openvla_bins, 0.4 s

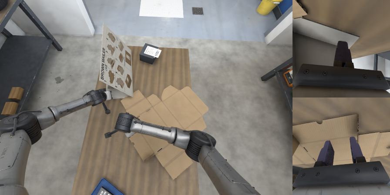R -96 178 740, -1 38 93, -59 -75 30, 40. L -257 -16 900, 12 -11 99, -98 13 14, 0. Base. Head 3 68. Camera 1668, 0 -38 -93

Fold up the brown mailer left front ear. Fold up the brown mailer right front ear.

103 109 165 128 128 128 109 127 129 147 128 128 128 1 128 128 128 128 128
